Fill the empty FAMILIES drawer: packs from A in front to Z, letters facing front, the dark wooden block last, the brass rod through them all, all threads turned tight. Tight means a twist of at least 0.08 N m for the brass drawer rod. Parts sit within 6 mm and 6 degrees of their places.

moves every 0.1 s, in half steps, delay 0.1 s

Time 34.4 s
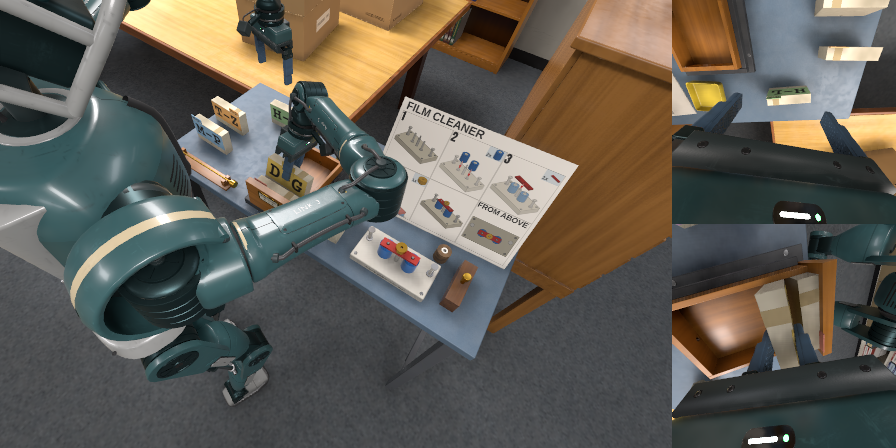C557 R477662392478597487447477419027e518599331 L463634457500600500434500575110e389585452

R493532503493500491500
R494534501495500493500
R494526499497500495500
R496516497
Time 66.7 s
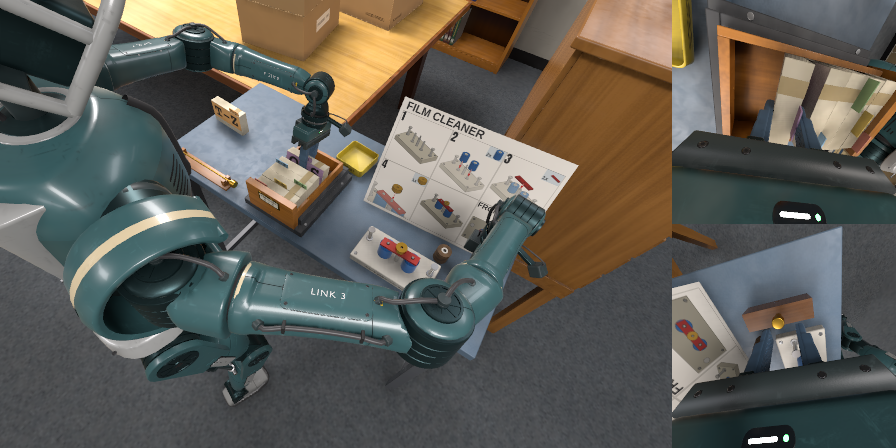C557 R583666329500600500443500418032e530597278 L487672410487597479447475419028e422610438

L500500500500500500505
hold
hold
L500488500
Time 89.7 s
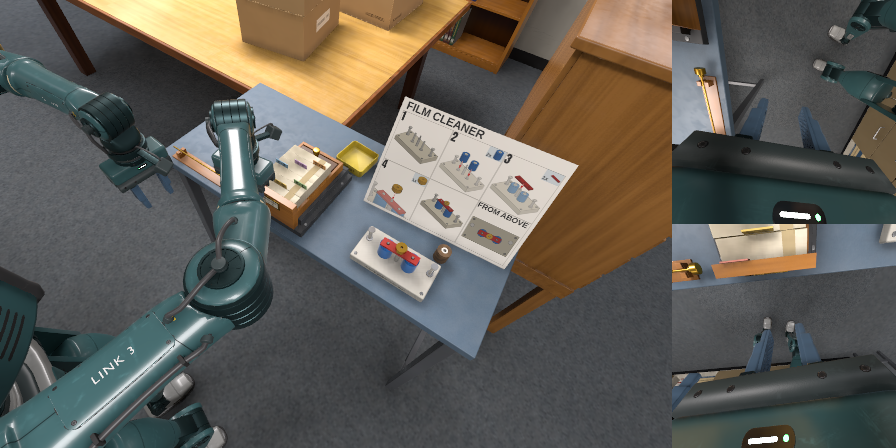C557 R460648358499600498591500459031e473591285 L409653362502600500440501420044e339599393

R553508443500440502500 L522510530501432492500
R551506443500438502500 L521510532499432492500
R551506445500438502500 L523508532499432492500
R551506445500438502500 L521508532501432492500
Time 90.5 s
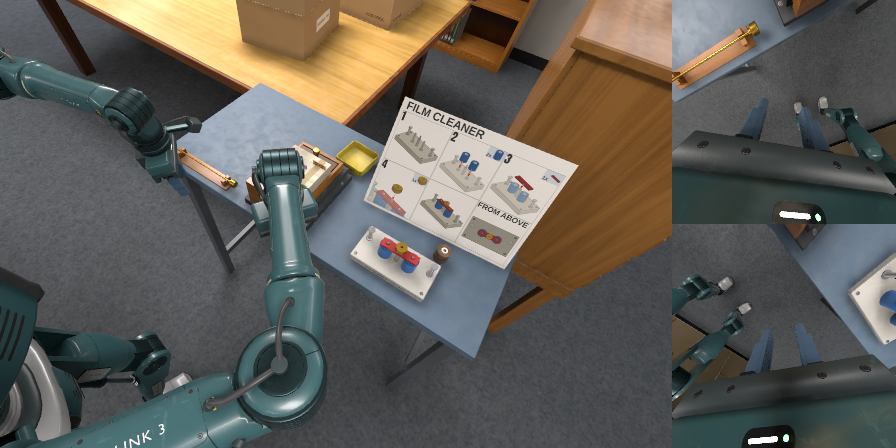C557 R482651335500600500589500546031e490592260 L418656376511599507536503407044e340602393

R526504474500468502500 L519508531501432492500
R512502486500484502500 L519508533503432494500
L517510533505432497500
L517510533508432499500
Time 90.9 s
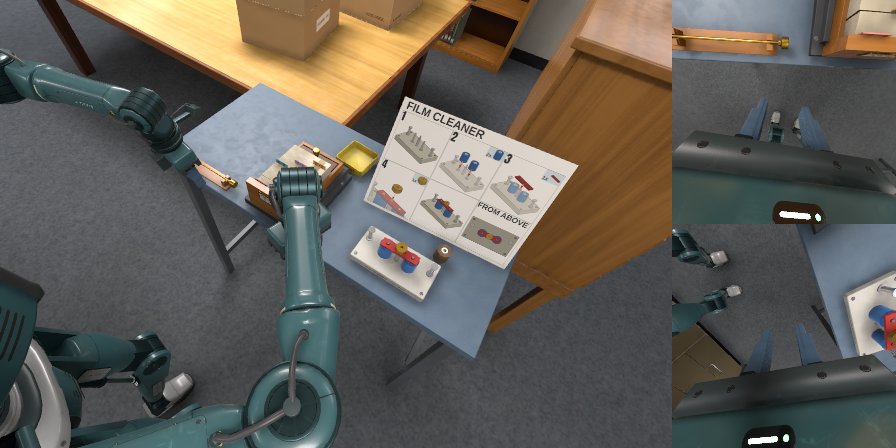C557 R488652328500600500575500566031e492593253 L422658383511599513576500435044e343604393

L517508533508432501500
L517508533508432501500
L515508533508432501500e543502494
L516508531508432501500e546502493
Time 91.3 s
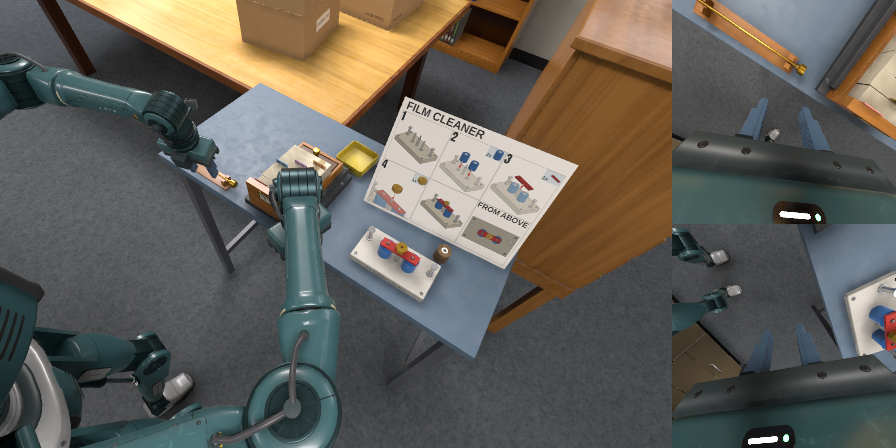C557 R488652328500600500575500566031e492593253 L426660390501598522598503480044e351606392

L516508531508432501500e546504491
L516510529508432501500
L514510528508432501500
R500500500 L516508529508432501500
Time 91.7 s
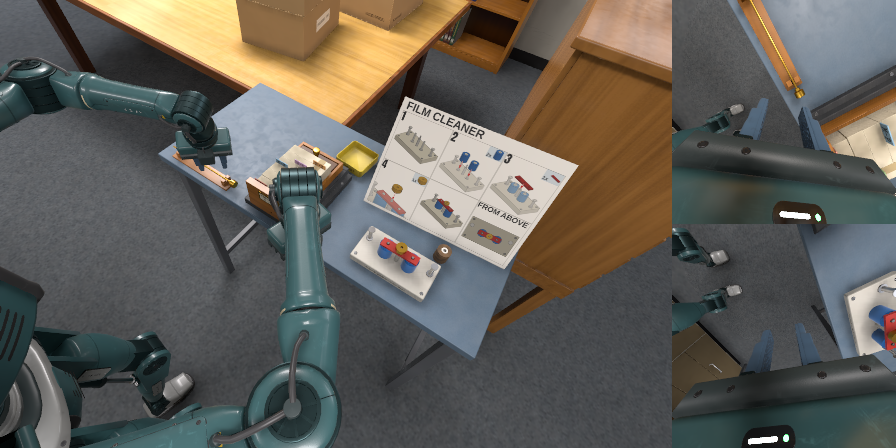C557 R488652328500600500575500566031e492593253 L429662396488596525595504531044e361607390

L516510529508432501500
L516522527508434501500
L515536522508442501500
L508546513504464501500
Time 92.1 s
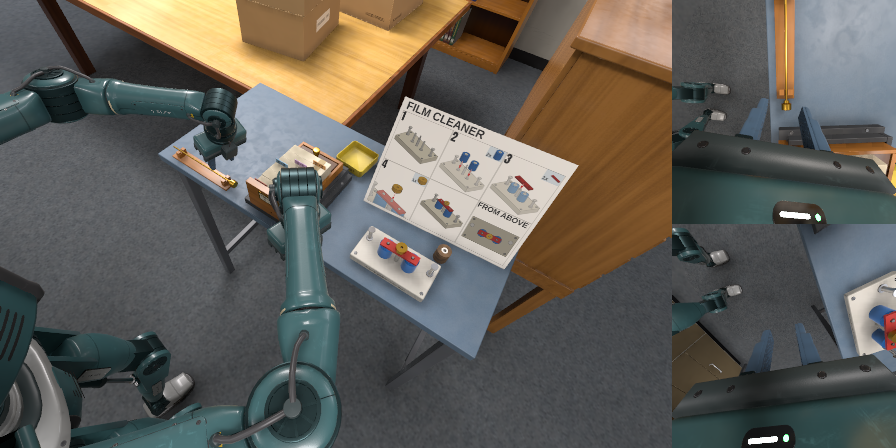C557 R488652328500600500575500566031e492593253 L432665402475595521569502573044e371609387

L503544507502486500500
L500528502
hold
hold
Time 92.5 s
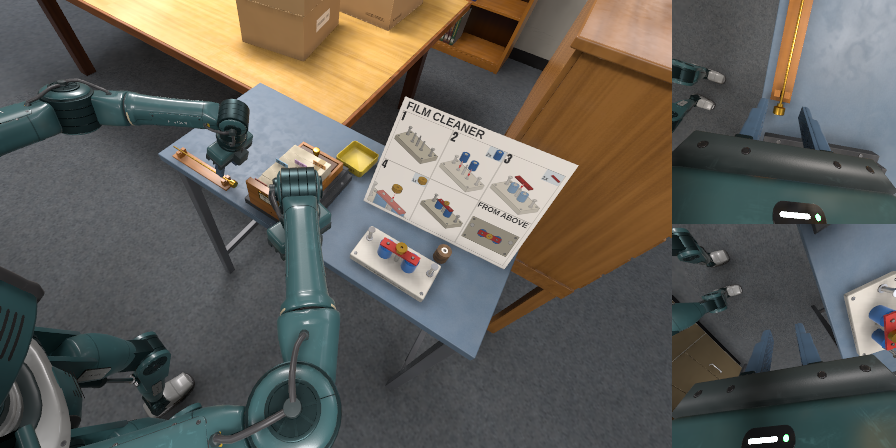C557 R488652328500600500575500566031e492593253 L433673404471594519555500583044e375613384

hold
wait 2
L502498502
hold
hold
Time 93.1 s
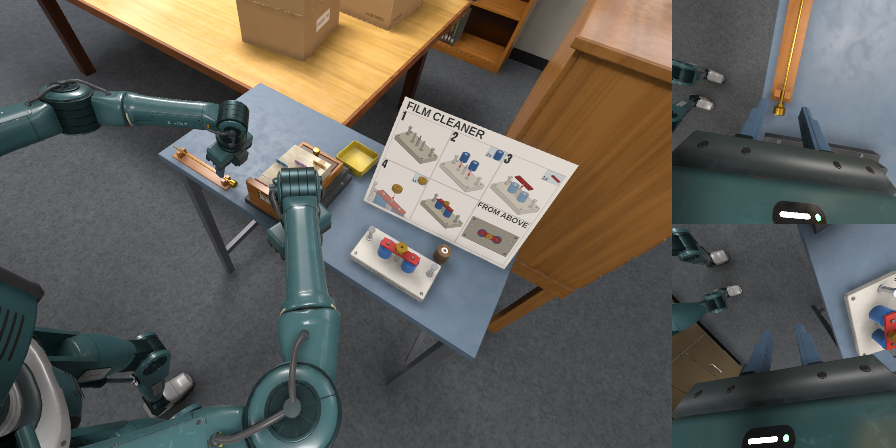C557 R488652328500600500575500566031e492593253 L433673404471594519556500583044e375613384

hold
L505514495500498500494
L507528491
L507540491
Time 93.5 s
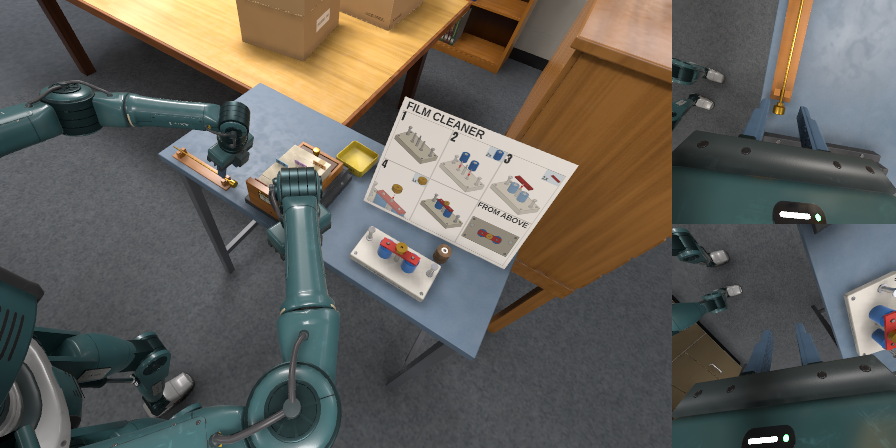C557 R488652328500600500575500566031e492593253 L434675404471594519555500583038e376613383

L505544493
L505548495500500498500
L502546498
L500540500
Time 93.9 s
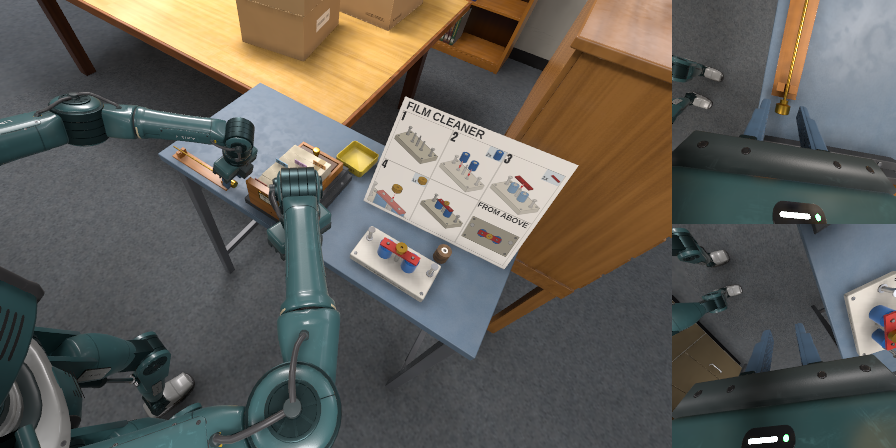C557 R488652328500600500575500566031e492593253 L435684402472594519555500584038e378617381

L500530500
L500516500
L500508498
hold
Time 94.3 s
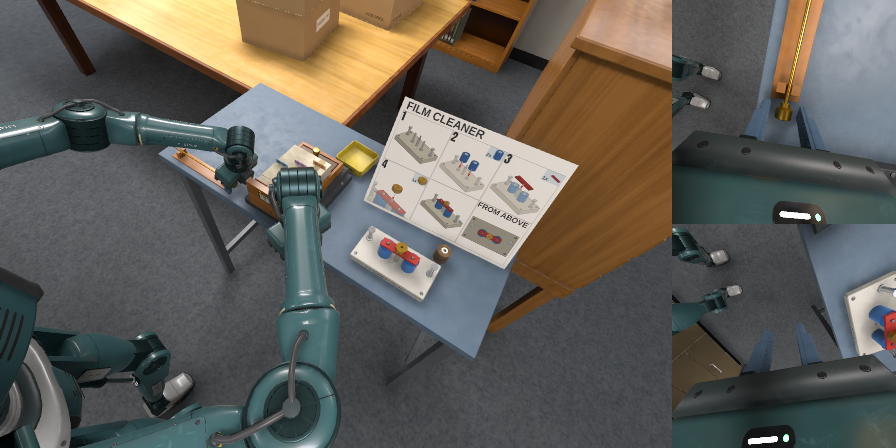C557 R488652328500600500575500566031e492593253 L435690403472594518555500584038e379620379

L500502498502500502462
hold
hold
hold
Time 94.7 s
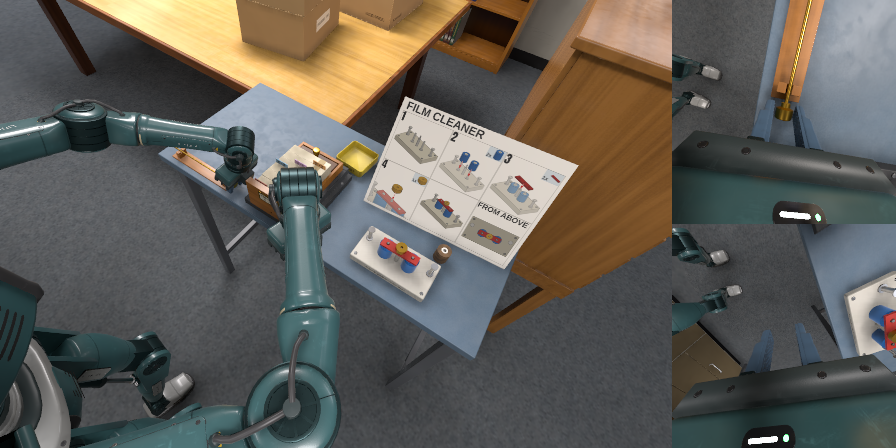C557 R488652328500600500575500566031e492593253 L435690402472594518555500584023e379620379

hold
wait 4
R493504503502498502500
R483512507505496509500
R470522512510496516500
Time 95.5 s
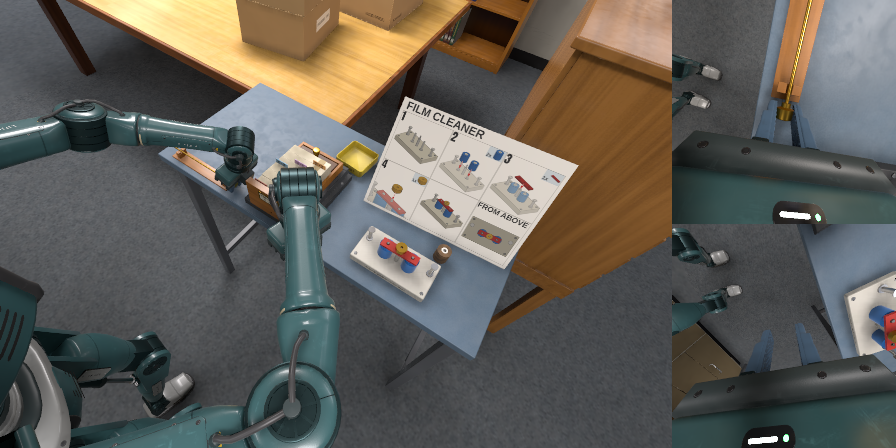C557 R488652328499600501575500566031e492593253 L435690402472594518555500584020e379620379

R459528516515494521500e502544486
R448530520520494525500e501558482
R440532521524494530500e499562480
R436530523527496534500e496566473
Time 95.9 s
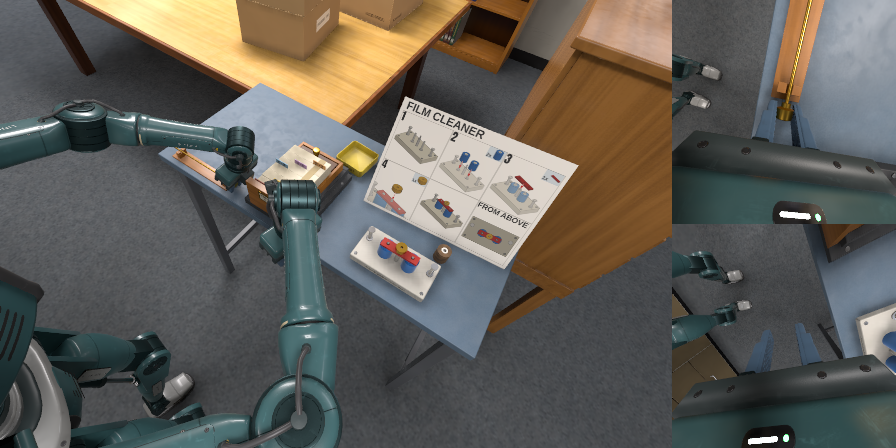C557 R480657332485598511572504570031e492601251 L435690402472594518555500584020e379620379

R436524523531498537500e493574469
R438518523535500538500e490574462
R446510520537504538500e484576457
R457502518537510536500e479576450
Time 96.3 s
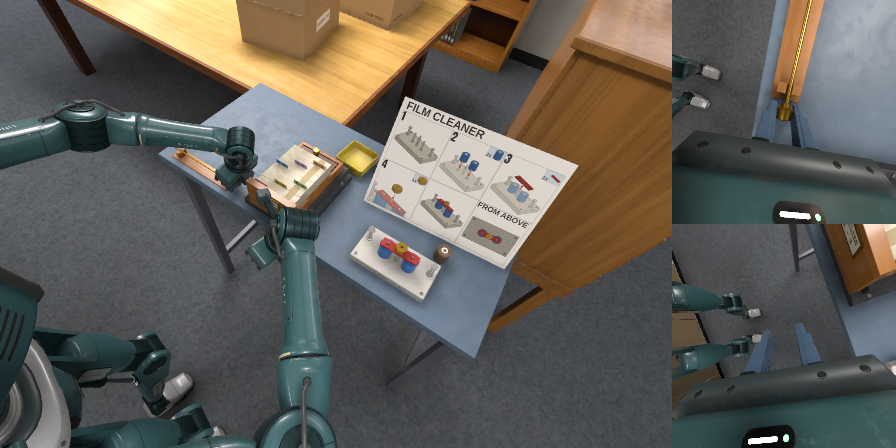C557 R466662337461587531569506572031e491616245 L435690402472594518555500584020e378620379

R470496514537514534500e474574445
R484494510538518530500e471570441
R499492504536522528500e467564438
R513490496533526523500e465556436
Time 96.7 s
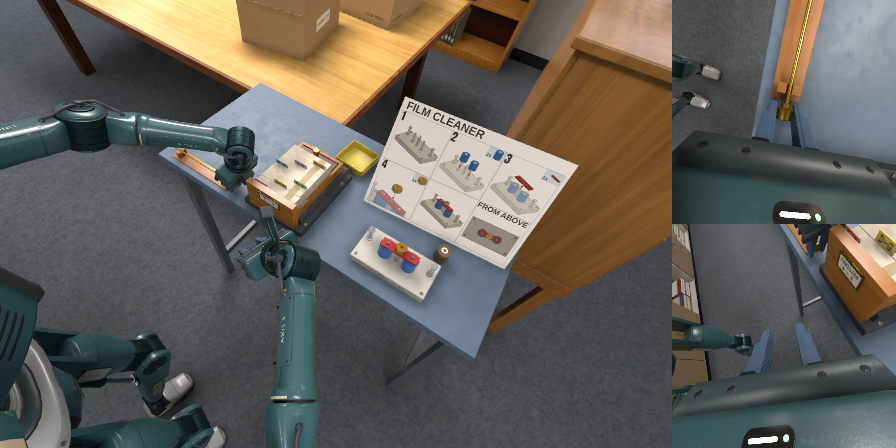C557 R460661339447563556575504567031e486631234 L435690402472594518555500584020e378620379

R524490489530528519500e463548438
R530492486528528516500e463540440
R535496483524526512500e464532444
R536498479519524509500e467524450
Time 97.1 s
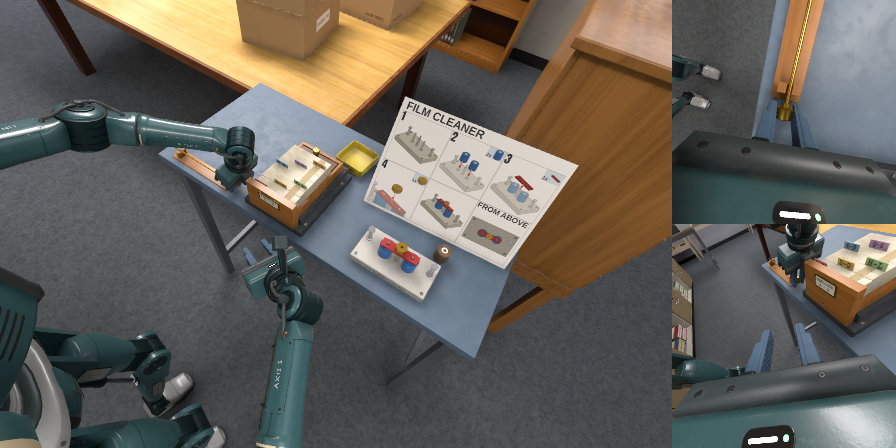C557 R465659337453541578586502551031e478642221 L435690402472594518555500584020e378620379

R536498477515522506500e472518455
R532498479512520504500e475514462
R525500484508516501500
R520500489506512501500
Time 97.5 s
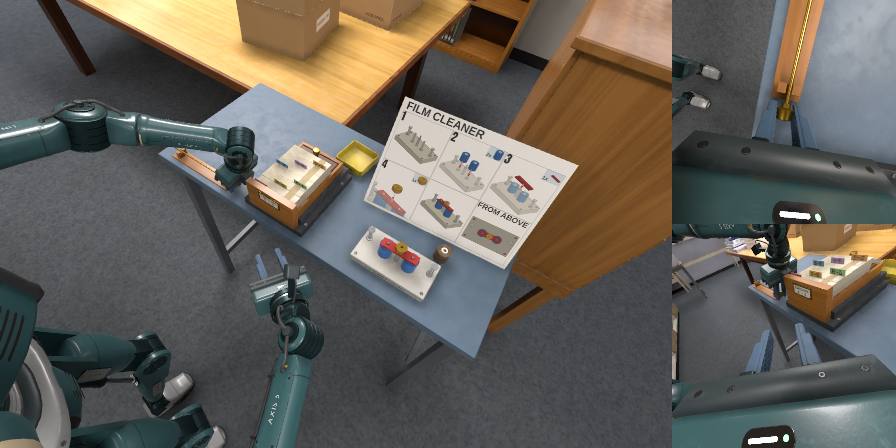C557 R472659332465529589593501537031e472646211 L435690402472594518555500584020e378620379

R511500492504508501500
hold
hold
hold
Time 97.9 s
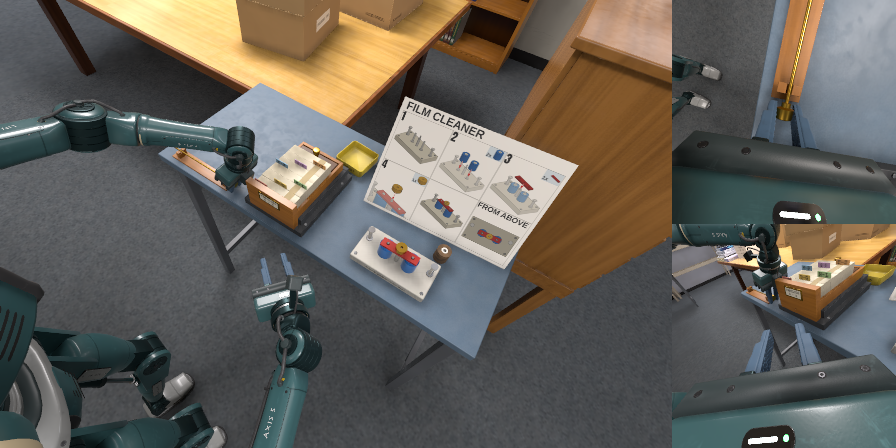C557 R475659330471526592595500531031e470646208 L435690402472594518555500584020e379620379

hold
hold
R502502502
hold
R502500500
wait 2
R504502501494510501504 L502480500
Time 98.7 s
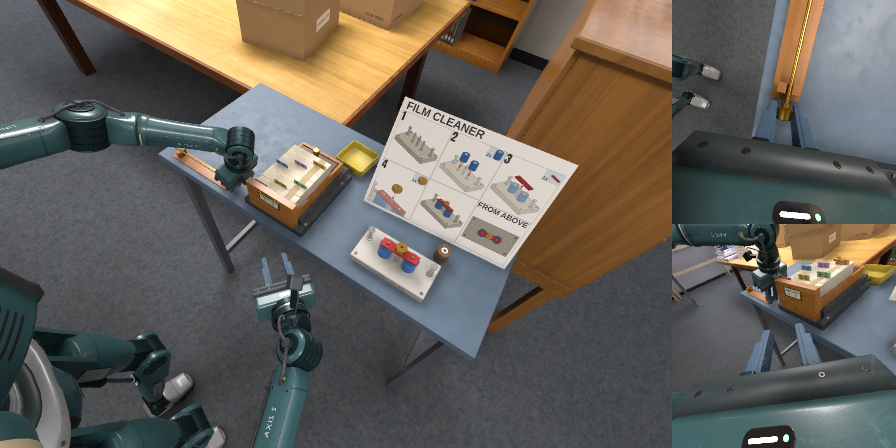C557 R475659331471526592595500531031e470646208 L435690402472594518555500584020e379620379

R506502501486520502500 L502456500
R508500499482528501500 L502436500
R509500497480532501500e515480492 L500430500
R506498499479534503500e494510501 L498428498
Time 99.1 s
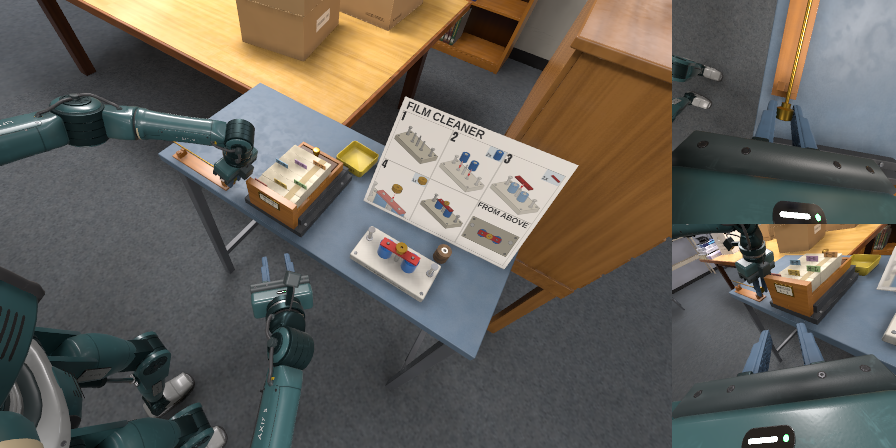C557 R476659331482533592598503519035e474642206 L435682402472594519555499584020e378617381

R508500499477542505500e465544517 L497422481500510500500
R512504498475548504500e451560531 L496420461500522500500
R510518500495532503500e458544510 L494442432500538502500
R502532502522502503500e477512476 L491470412500550502500
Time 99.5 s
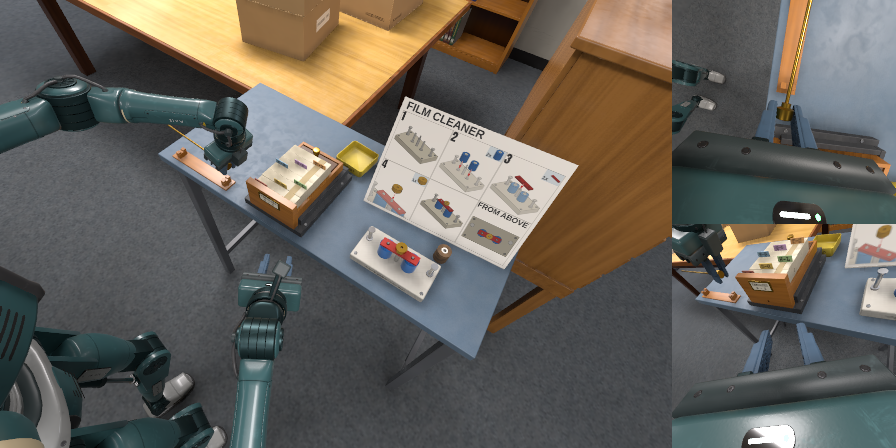C557 R477659330506548588599506490035e469648209 L435666398474594521561499579020e374610385

R498532502528488502500e497490469 L491490424500542502500
R500516500518490501500 L495496455500524502500e495490503
R498506500510492500500 L497500477498512502500e502486502
R496504501508492499500 L499500482500510500500e502488502
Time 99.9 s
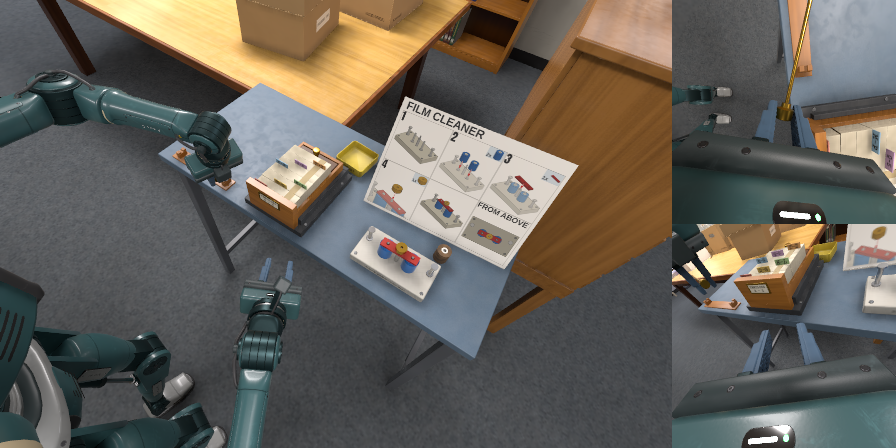C557 R478664331504535594599509493035e467648205 L433662384480594528581500559020e372609386

R498506500508492499500 L499498480500512500500e500490502
R498504502508490499500 L499498480500512500500e500490502
R494502501508490499500 L499498482500510500500
R496504501508492499500 L499500482500510500500
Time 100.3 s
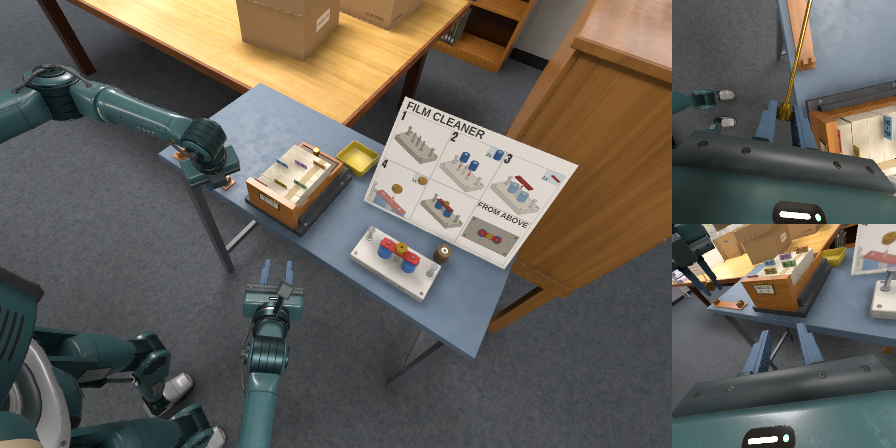C557 R477665331498529596600509499035e471643204 L433662380482594529585500552020e372606387

R497504504508492499500e550442514 L499498482500510500500
R497506506508494499500e563424526 L497498481500510502500
R504506499507494497500 L497498479500510502500
R507510491510490498500e553418536 L497496467500518500500
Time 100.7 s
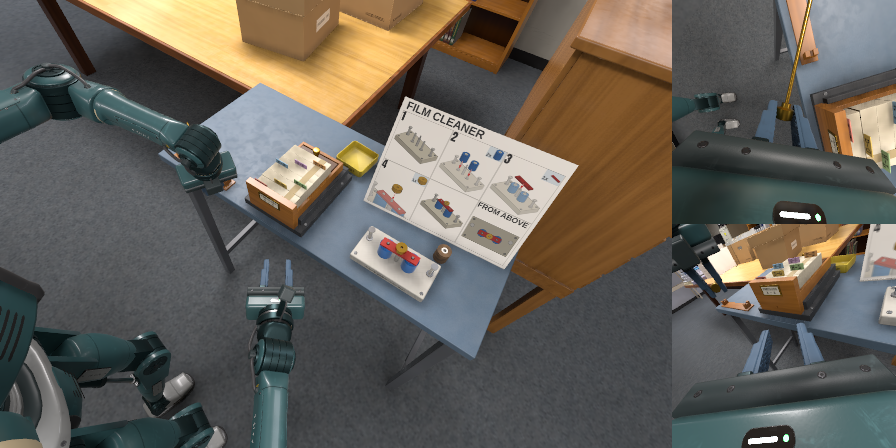C557 R476665332493523597600508505035e481632207 L433661376484594530589500546020e372606387

R503512492521480497500e538442544 L496494445500530500500e508486499
R492516497527472498500e524470554 L496494431500538500500e514476498
R490516498525472498500e514488553 L495492416500546500500e521480493
R492512499520476499500e506502543 L491492401500554502500
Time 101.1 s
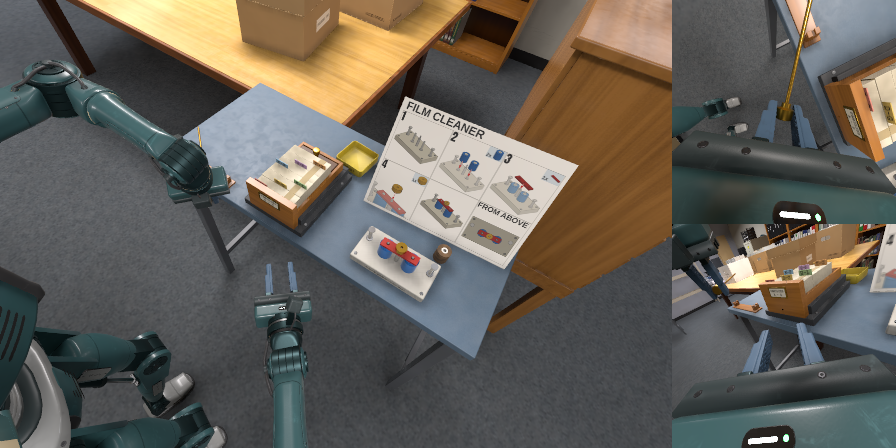C557 R476668331481510598598504519035e490620216 L432660365491594533596500527020e374604386

R494506499514484498500 L490490391500558502500
L493490390500558500500e548472477
R498502498 L493496390500560500500e555468470
L491504389500560502500
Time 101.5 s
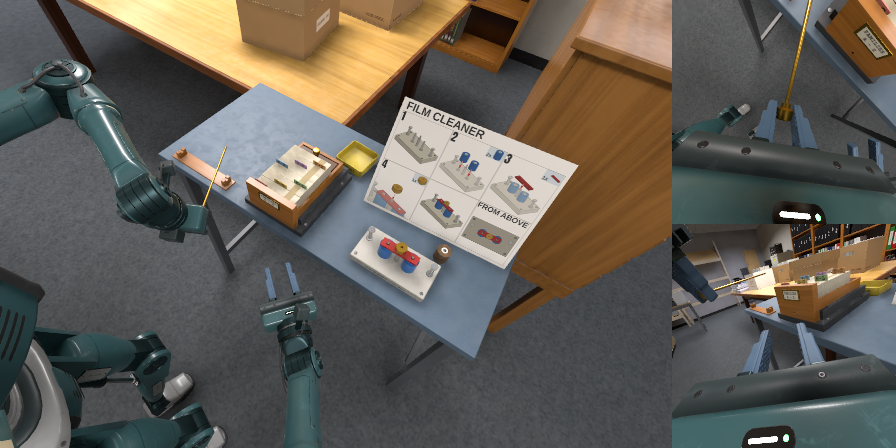C557 R475669331469500595595500531035e491620222 L431659343504594534599500486020e382600383

L490522403500552502500
L493542424500538500500
L497558451498526500500
L498570471498516500500
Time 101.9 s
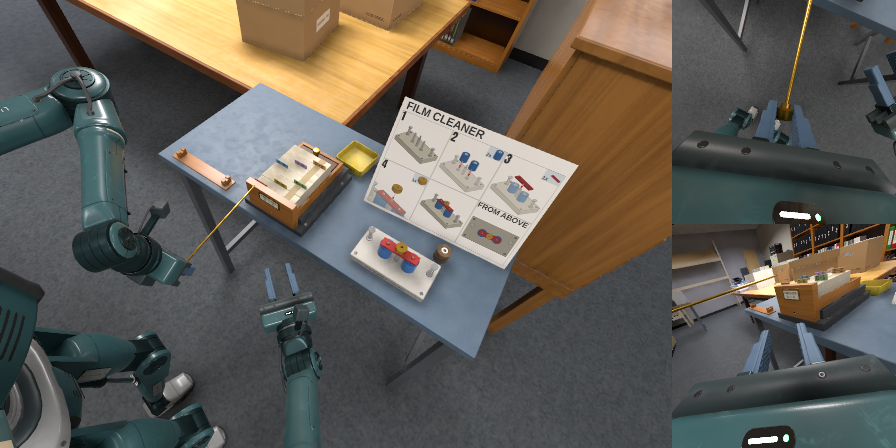C557 R475670331469500595595500531035e491620222 L429663323516594531587501451020e392601375

L498574488
L499576496
L500568500
L500556500
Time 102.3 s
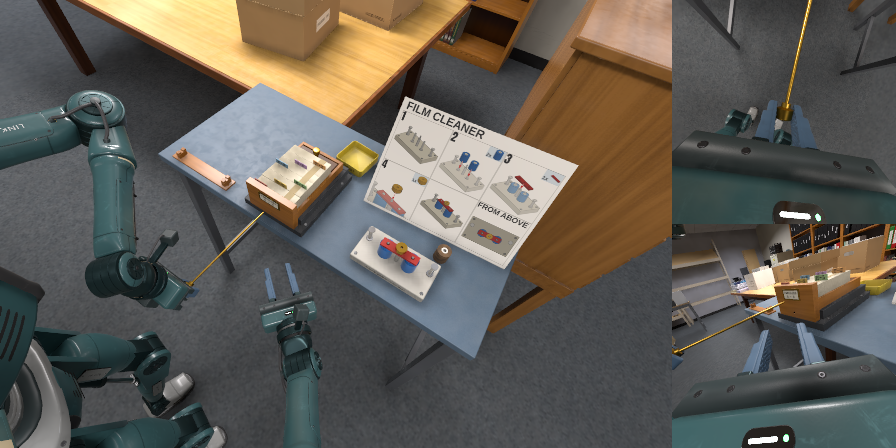C557 R475670331469500595595500531035e491620222 L428679319518594529583501444020e394610372

L500536500e501514494
hold
L500502500
hold
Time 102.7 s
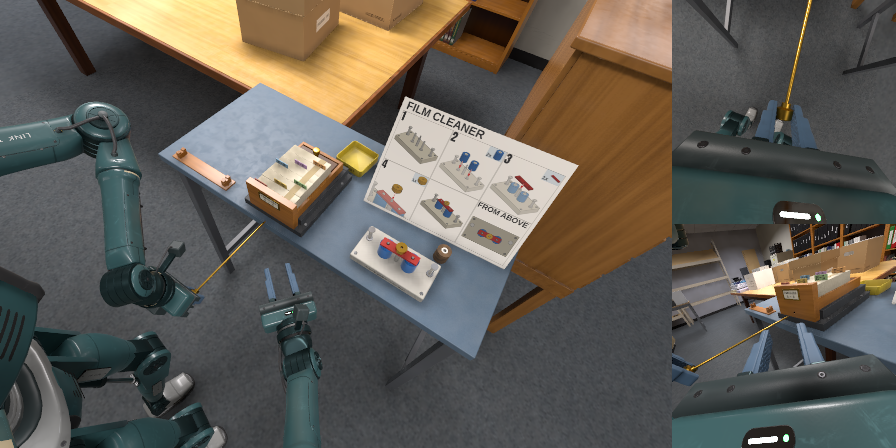C557 R475670331469500595595500531035e491620222 L428687319518594529583501445020e394614371

hold
L501498504
L504498511
L507498517
L509498520
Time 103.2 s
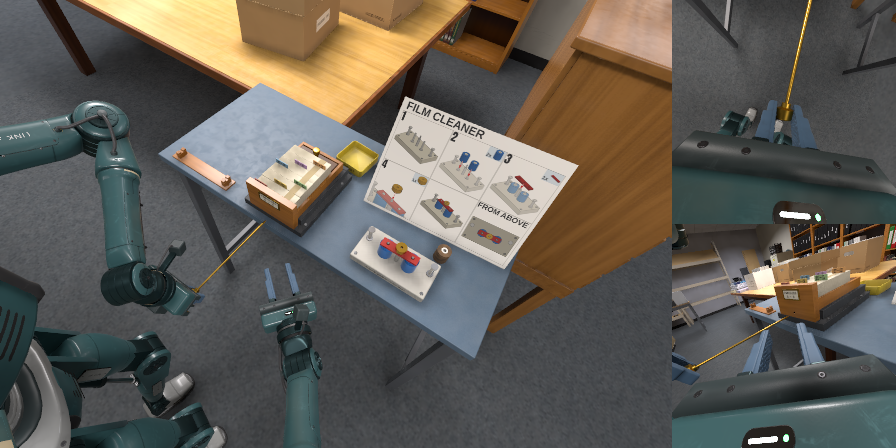C557 R475670331469500595595500531035e491620222 L429687320518594529583501444020e393614371

L507496519
L505496517
L504498513500500500500
hold
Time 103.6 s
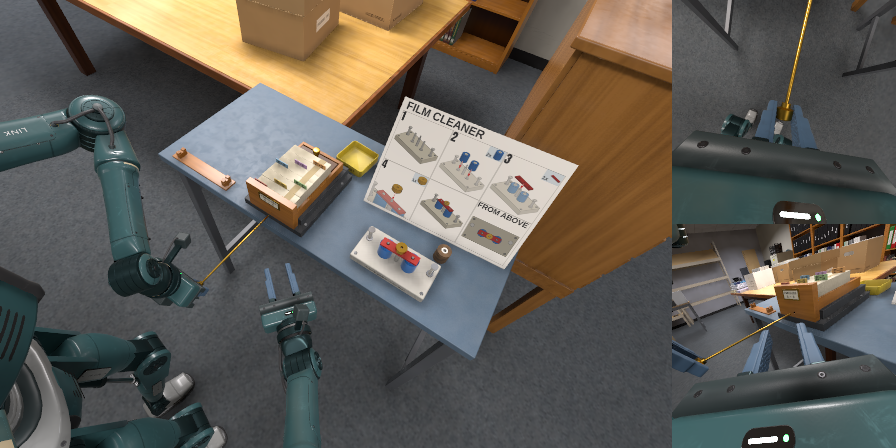C557 R475670331469500595595500531035e491620222 L430686324518594529583501445020e391613374

L502500502
hold
hold
L500500502
L499502504
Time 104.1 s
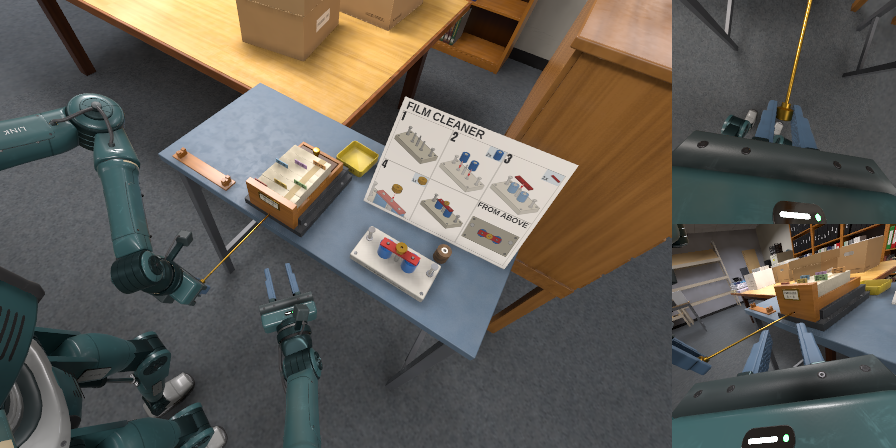C557 R475670331469500595595500531035e491620222 L431686325518594529583501445020e391612374

L501502506
L505502509
L507500509
L507500507
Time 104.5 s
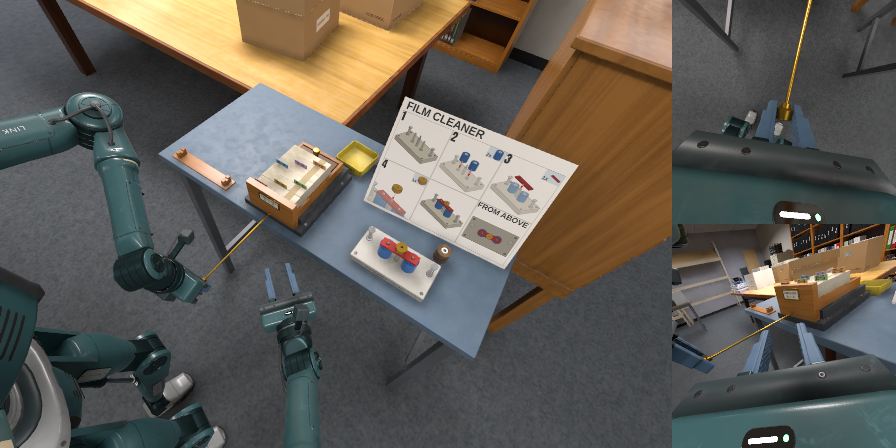C557 R475670331469500595595500531035e491620222 L431687326518594529583501445020e390612375

L505498505
hold
hold
L500500502
L503500507
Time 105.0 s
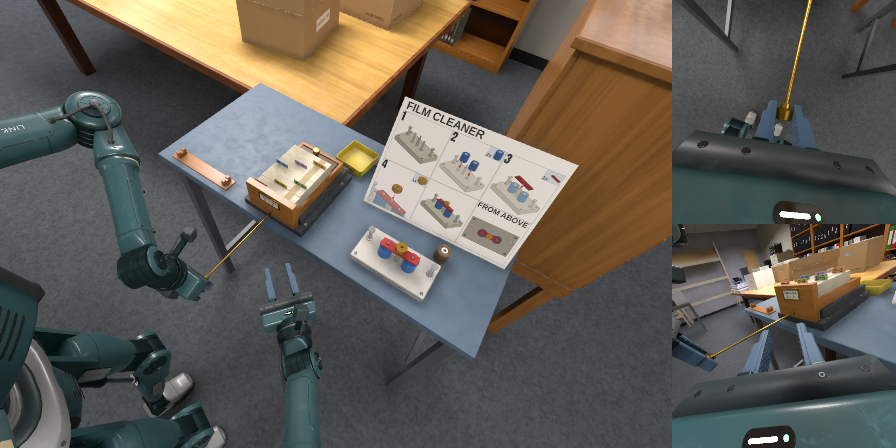C557 R475670331469500595595500531035e491620222 L432687327518594529583501445020e390612375

L510498514498498502500
L518498525
L523500534
L526500540
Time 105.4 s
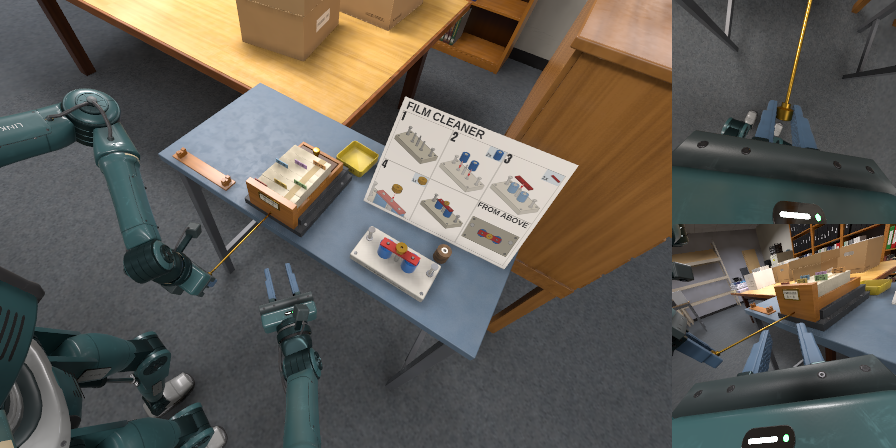C557 R475670331469500595595500531035e491620222 L434687330517595528584501445020e388611376

L532500545e490486511
L533500548e490486511
L533500548e493486509
L533500550
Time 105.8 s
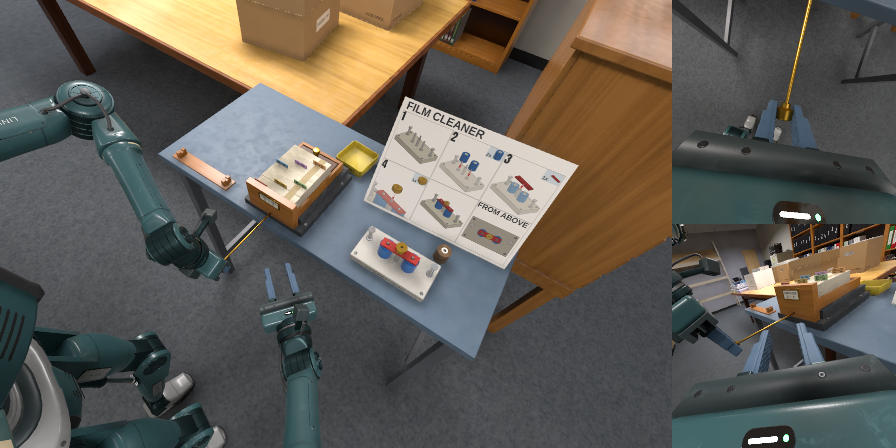C557 R475669331469500595595500531035e490620222 L440687339517595528584501445020e386609378

L533500550
L533500550
L533500548
L533500548
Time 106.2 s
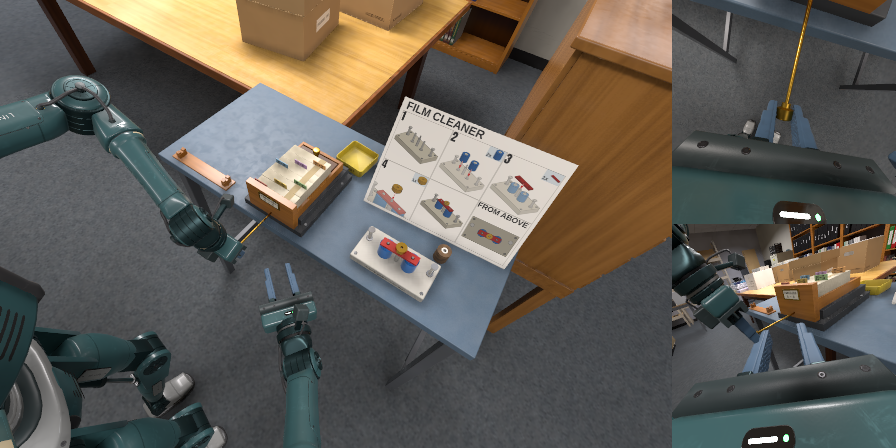C557 R475670331469500595595500531035e491620222 L447687350517595528584501445020e385607380

L531500547
L530500545
L526500540
L525500536
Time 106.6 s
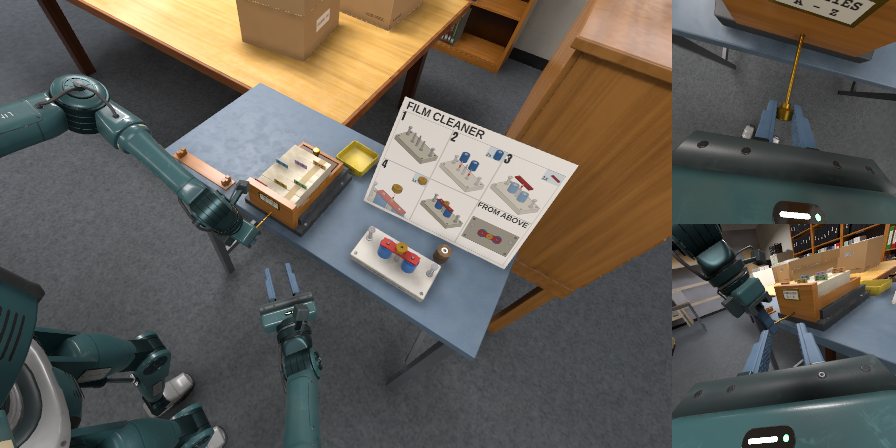C557 R475670331469500595595500531035e491620222 L454687360517595528584501445020e385607380

L521500532
L520500529
L520500529e509494495
L520500527
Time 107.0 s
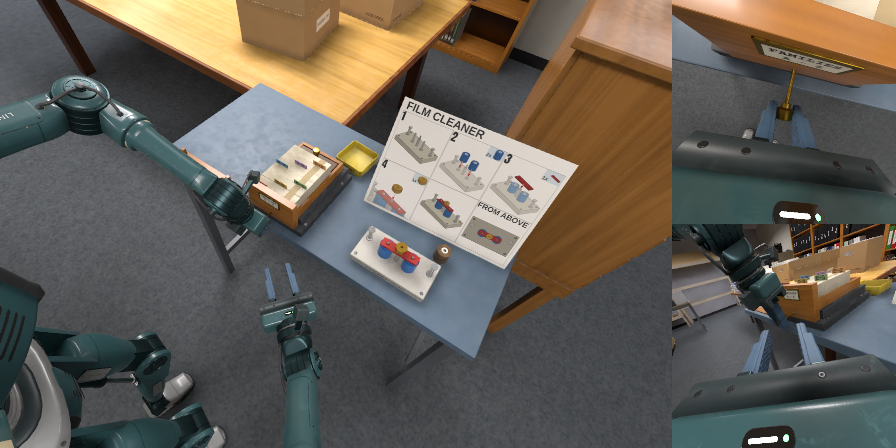C557 R475670331469500595595500531035e491620222 L459687367517595528584501445020e386607379

L516500525
L510502516
hold
hold
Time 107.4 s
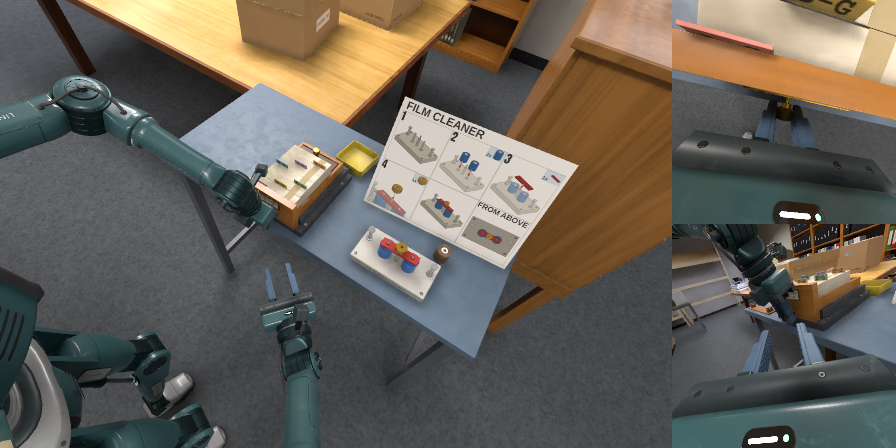C557 R475670331469500595595500531035e490620222 L462687372517595528584501445020e387607378

hold
L500502500500500500517
hold
hold
hold
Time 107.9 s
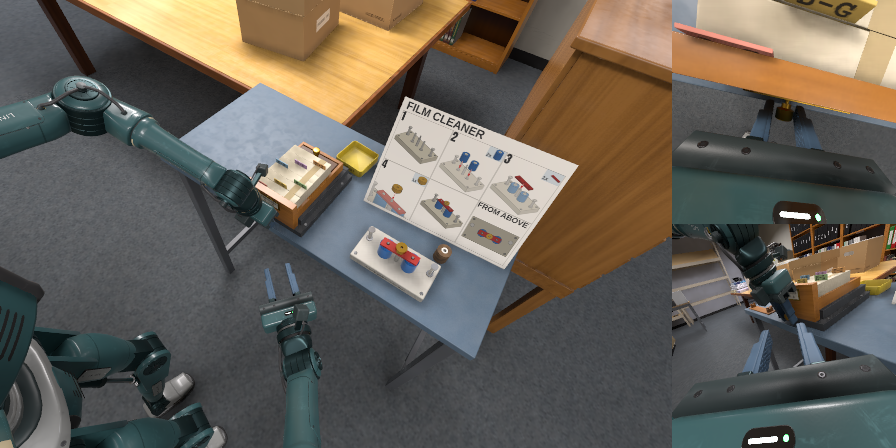C557 R475670331469500595595500531035e490620222 L462687372517595528584501445033e387607378

hold
hold
R495502509500504500500 L499488496
R486506522500516500500 L495468491
R474510537500528500500 L481452493
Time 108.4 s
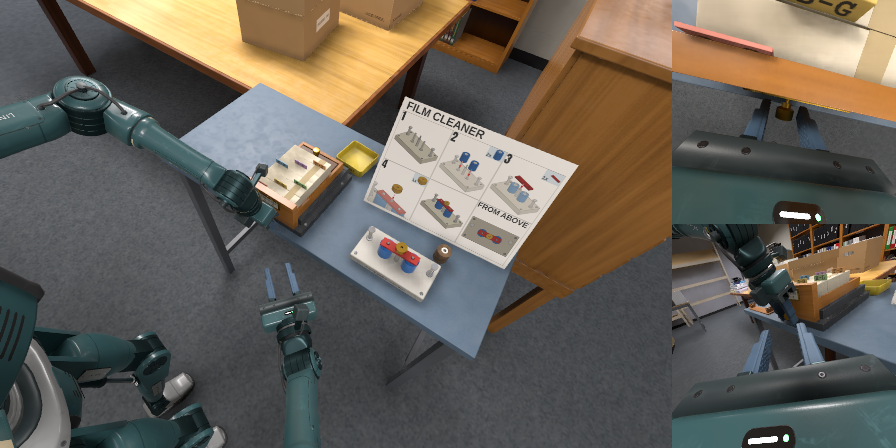C557 R475670331470500595595500530035e490621222 L462686372517595528584501445037e387606378

R464514547500538500500 L461448502
R459514554502542500500 L448448512
R459516554502544500500e422612506 L438458521
R462514553500544500500e421596526 L433470528
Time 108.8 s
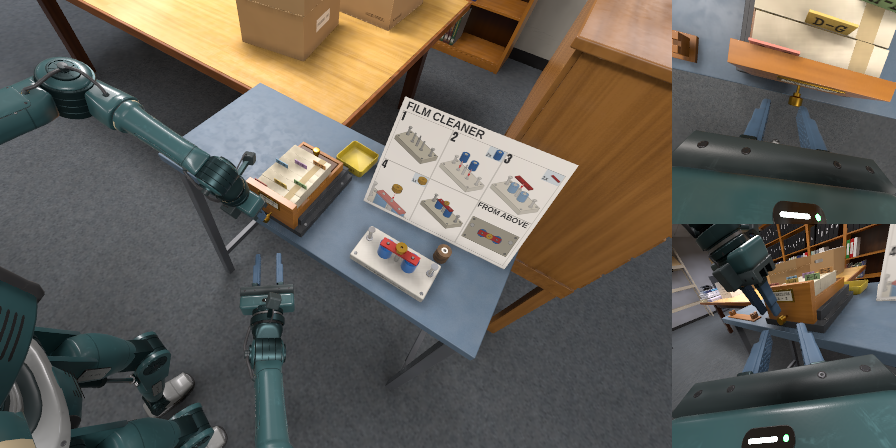C557 R469672341495499600600500505035e482637221 L455676372517594528584501445037e380600384

R462514553500546500500e422582547 L428478535
R458516560500552498500e410578575 L417474542
R457522566500558498500e394572595 L406472544
R470518566498550500500 L402470548
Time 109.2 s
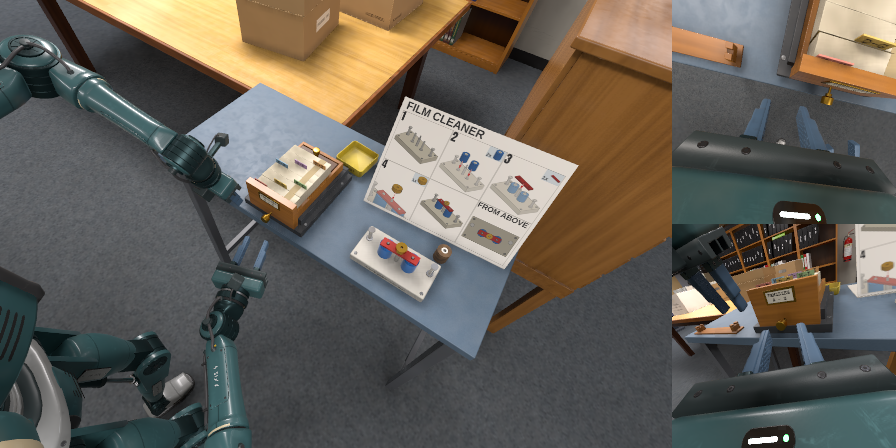C557 R461676352530499596596501470035e464656231 L440670379517595528584501445037e364595391

R487512561498536500500 L402470548
R505506549500520500500 L404470546e386482503
R513500536 L411472541e398484494
R511498518500504500500 L430478534
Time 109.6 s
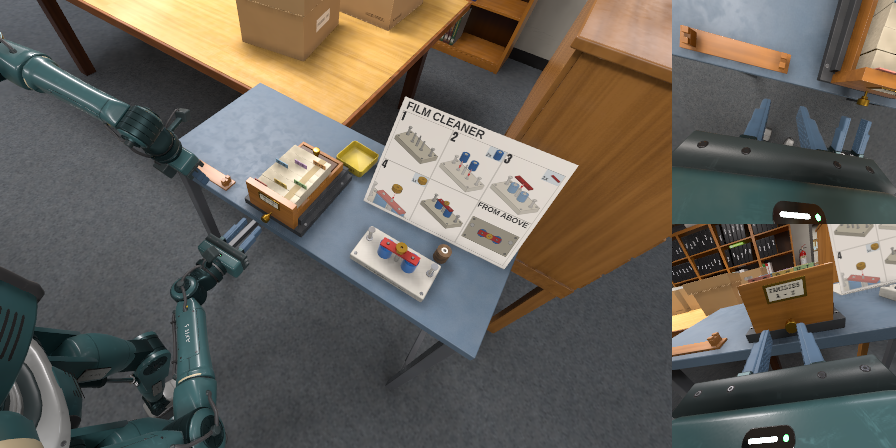C557 R458680365554500584584500446035e449662249 L419663389517595527584500445037e339591394

L454484523
R500502500500500500500 L478494511
L493498503
hold
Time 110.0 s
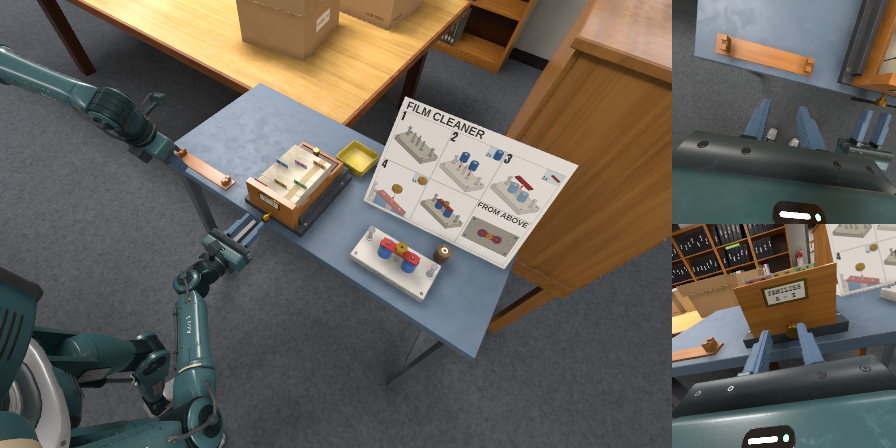C557 R459679367556500583583500444035e448661251 L408659394517595527584501445037e326590392

hold
R502502500492500489500
R506504501484500473500
R510508502470500455500
